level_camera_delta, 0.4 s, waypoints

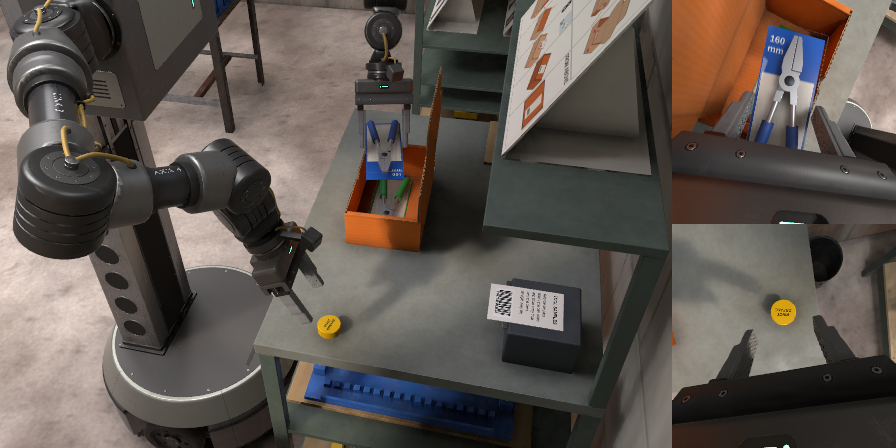R -78 829 731, 41 91 -9, -21 0 -98, 68. L 61 786 1097, -2 87 -50, -100 -1 2, 71. Base. Camera 1725, -3 67 74, 100 4 0

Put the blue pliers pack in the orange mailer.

R500500500 L505533442500522500489 B500500500
